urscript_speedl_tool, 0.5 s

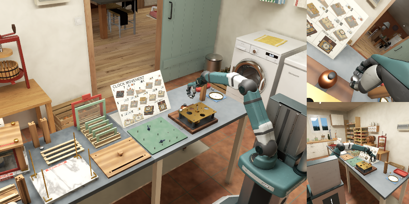R 306 1056 1793, -1 100 1, -50 -1 87, 18, tips 16 30 124, 21 64 125, 4 63 125. Base. Camera 1186, 2 53 85, 100 -3 0

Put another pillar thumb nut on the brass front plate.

speedl(in_tool([-0.068, -0.104, 0.023, 0.00, 0.00, 0.11]), a=5)
rq_move(245)
set_thumb([0.000, 0.000, 0.000])
set_index([0.000, 0.000, 0.000])
set_middle([0.000, 0.000, 0.000])
set_base([0.000, 0.000, 0.000])
